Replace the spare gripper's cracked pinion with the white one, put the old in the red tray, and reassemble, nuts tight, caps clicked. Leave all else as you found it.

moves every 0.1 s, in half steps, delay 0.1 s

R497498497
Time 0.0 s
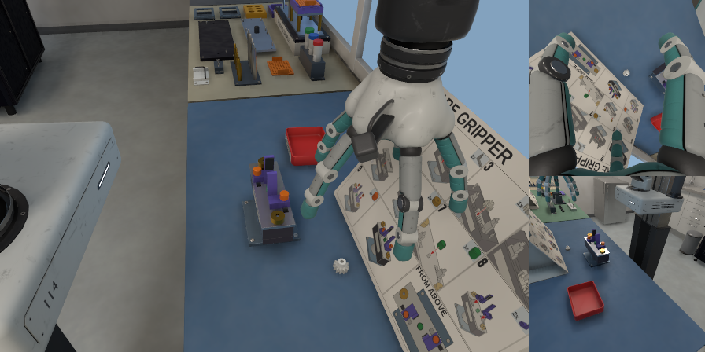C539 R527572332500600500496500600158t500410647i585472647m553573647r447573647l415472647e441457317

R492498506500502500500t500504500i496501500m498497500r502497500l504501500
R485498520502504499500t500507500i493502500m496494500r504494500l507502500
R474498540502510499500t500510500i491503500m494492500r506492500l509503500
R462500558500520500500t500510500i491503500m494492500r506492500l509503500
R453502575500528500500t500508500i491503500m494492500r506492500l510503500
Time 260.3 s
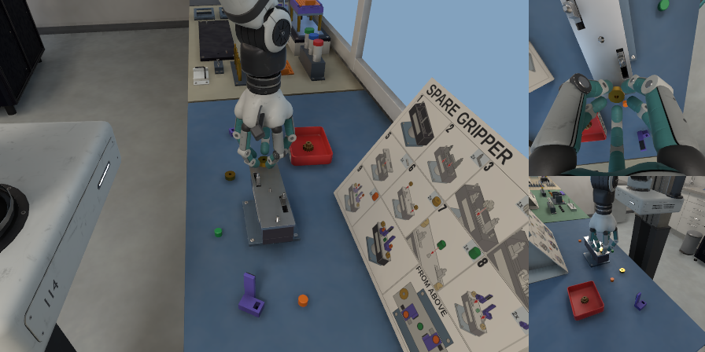C539 R494609399500600500434500575031t500477646i522494646m514519646r486519646l478493646e449469350

R497498497500392500500
R497498497500394500500
R497498497502394499500
R499498498502394499500
R499506498500402500500
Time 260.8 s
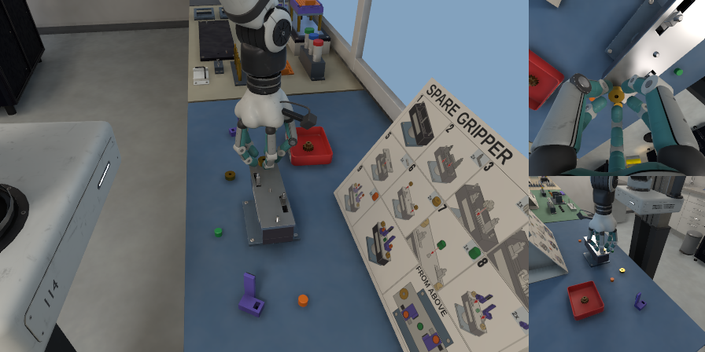C539 R494609399500600500401500486031t500477646i522494646m514519646r486519646l478493646e449469349

R499514498500416500500
R499510498500448500500
hold
R497498497
hold
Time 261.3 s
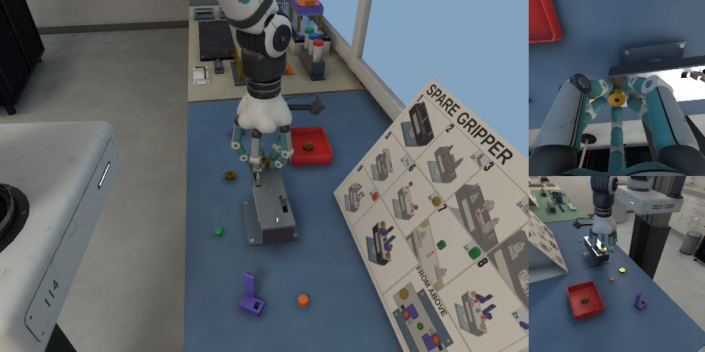C539 R494611399500600500420500440031t500477646i522494646m514519646r486519646l478493646e450470351

Rt500501500i499500500m499500500r500499500l501500500
R499498498500502500500t500504500i496501500m497497500r502497500l504501500
R499498498502504499500
R499498498502510499500t500504500i496501500m497496500r503497500l504501500
R497498497500522500500t500504500i496501500m497496500r503497500l504502500
R497498497500556500500t500504500i500499500m497496500r503496500l504502500
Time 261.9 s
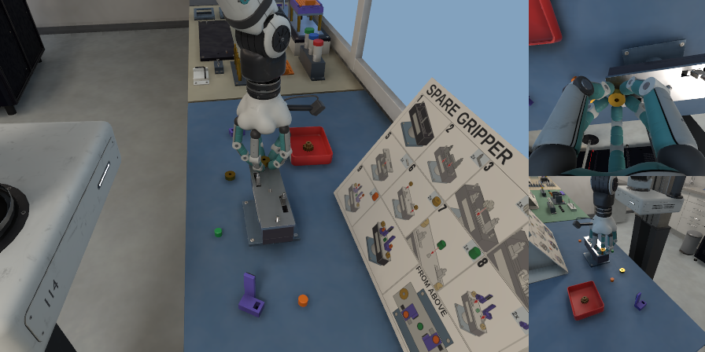C539 R494611399500600500416500445023t500481646i519494647m511515647r488516646l481494646e450470350

R497498497500588500500t500499500m500501500l499500500
R497500497500604500500t500503498i495502498m497496497r502497498l505501498
R499500498500608500500t500508495i488504494m492491493r505492494l512503493
R499498498500608500500t500513493i483506491m489486490r509487491l518504490
R499498498500608500500t500514493i483505490m488485490r509486490l519504489
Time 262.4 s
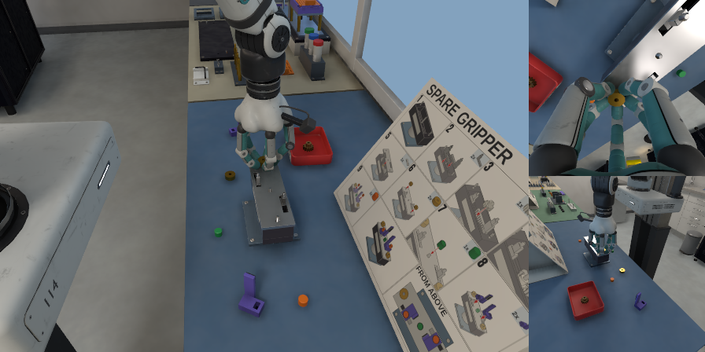C539 R494611399500600500403500526019t500482646i517495646m511514646r490514646l482495646e450470351

R499498498500608500500m489486490
R497498497500608500500t500512494
R497498497500606500500
R497498497500606500500i484504491
R497498497502608499500
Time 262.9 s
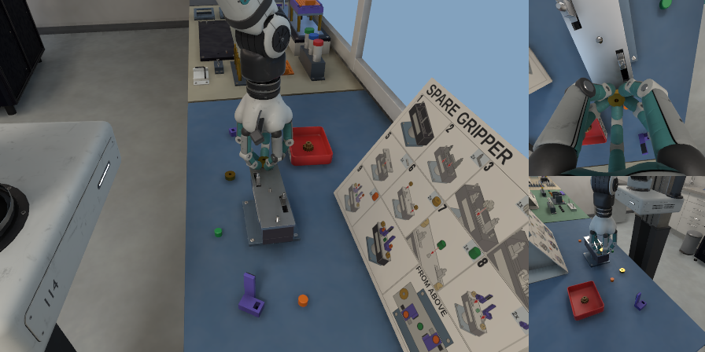C539 R494611399500600500469500595018t500483646i516495646m510513646r490514646l482495646e450470351

R497498497502608499500
R497498497500608500500
R497498497501608502500
R497498497501608502500i483503491m488487490r509487491l519503490
R497498497500608500500
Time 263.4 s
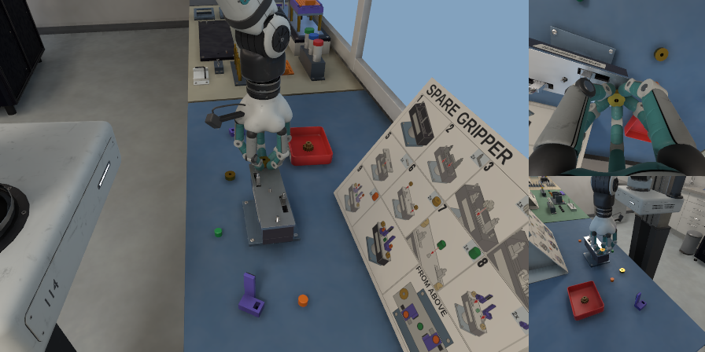C539 R494611399500600500563500578018t500483646i516495646m510513646r490514646l483495646e450470351

R497498497500608500500
R497498497500608500500
R497498497500608500500
R497498497500608500500
R497498497502608499500
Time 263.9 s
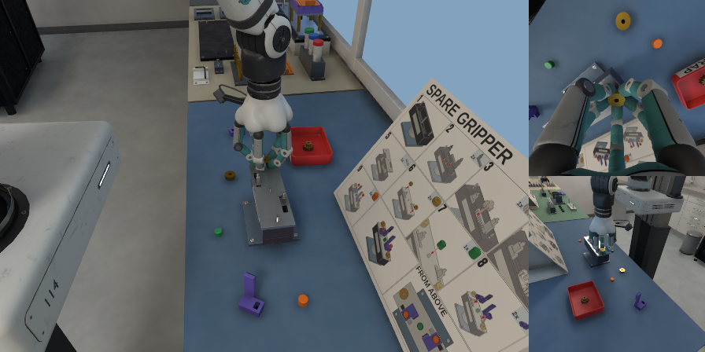C539 R494611399500600500599500490018t500483646i516495646m510513646r490514646l483495646e450470351

R497498497502608499500
R497498497500606500500t500513493i483502490l519503489
R497498497500606500500
R496498498500608500500
R496498498500608500500
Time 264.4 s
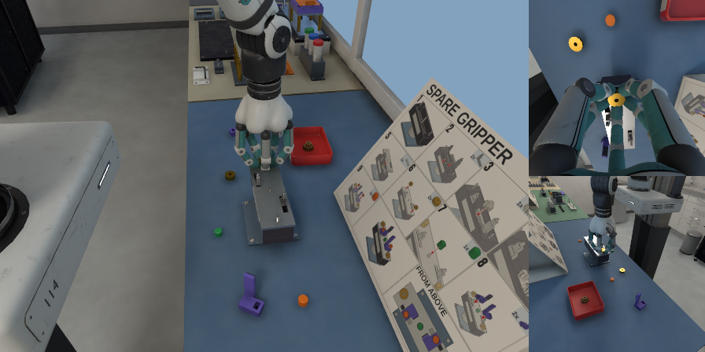C539 R494611399500600500546500411018t500483646i516495646m510513646r490514646l483495646e450470351

R496498498500608500500
R496498498500608500500
R496498498500608500500
R497498497500580500500
R497498497500538500500
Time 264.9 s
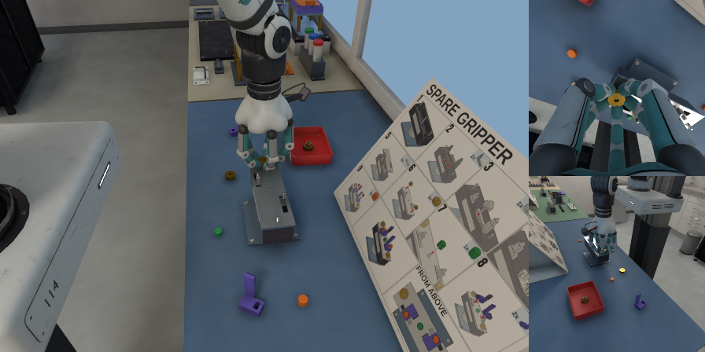C539 R494612399500600500452500412018t500483646i516495646m510513646r490514646l483495646e450470351

hold
hold
R497498500500496500500t500509496i487501494m491491494r506491495l514502493
R497496500500494500500t500503498i496500498m497497498r502497498l504501498
R497496500500492500500t500499500i501500500m501500500r500501500l499500500
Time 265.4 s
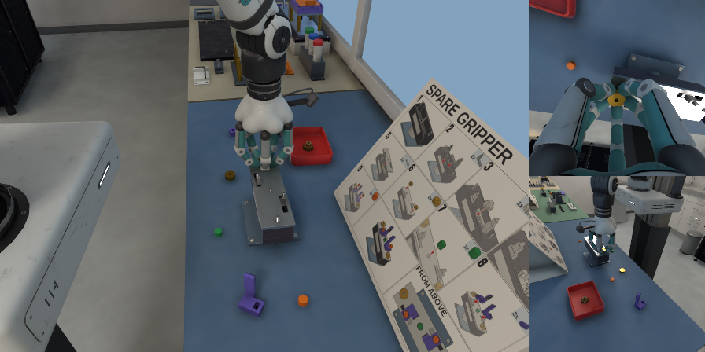C539 R494611399500600500446500416019t500482647i517495646m510513646r490514646l483495646e450470351

R499494498502482499500
R499488498502448499500m500500499r500501500
R499484498500412500500t500499499i500499499m500501499r500501499l499500499
R497488497500396500500t500497499i502498499m502503499r498502499l497499499
R499494498500394500500t500496499m502503500r498502499l497499500
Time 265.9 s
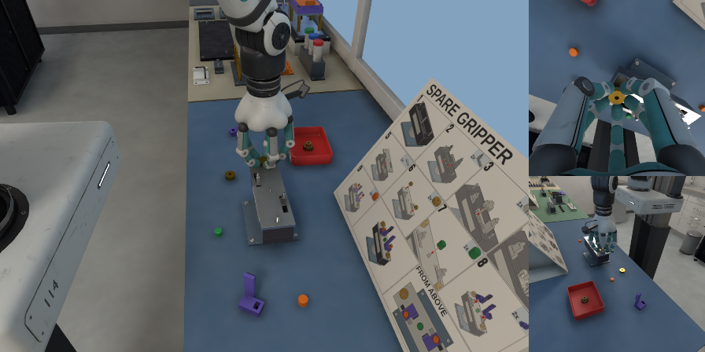C539 R494609399500600500490500401023t500480646i519494646m511515646r489516646l481494646e449469350

R499498498500394500500t500497500r498502500
R499498498500392500500t500499501i502499501m501502501r499502501
R497498497500392500500l499499501
R499498498500392500500r499501501
R499498498500394500500i501500500
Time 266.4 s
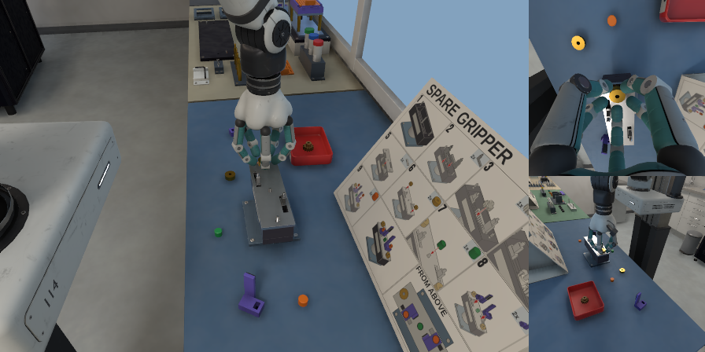C539 R494609398500600500578500437030t500477647i521493646m513518646r487519646l478493647e449469350

R499498498500394500500
R497498497500392500500
R499498498500392500500
R499498498500394500500
R499498498500394500500
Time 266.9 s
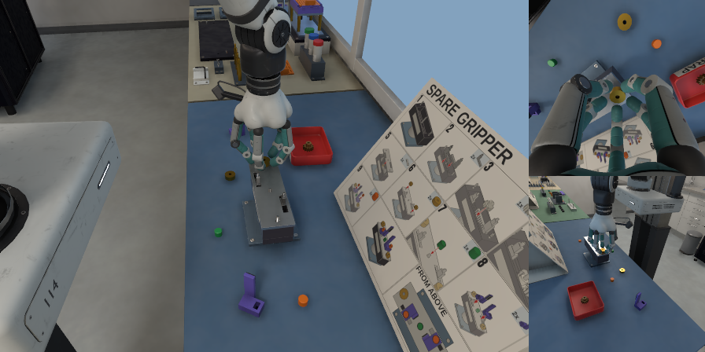C539 R494609399500600500595500530030t500477647i522493646m513518647r487519646l478493647e449469350

R497498497500392500500
R497498497500392500500
R499498498500394500500
R499498498500394500500
R499498498500392500500
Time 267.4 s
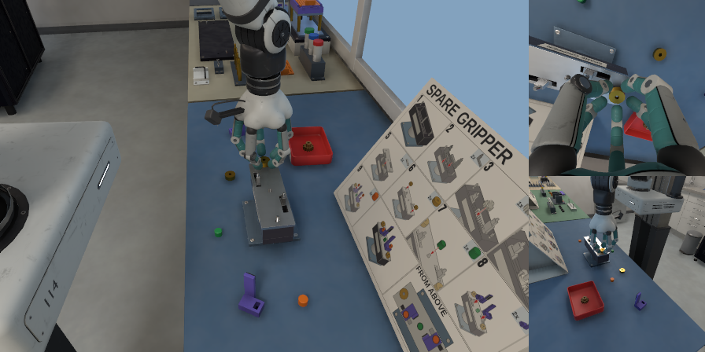C539 R494609399500600500527500596030t500477647i522493646m513518647r487519646l478493647e449469350

R499498498500392500500
R499498498500394500500
R497498497500394500500
R497498497502392499500
R499496498502392499500
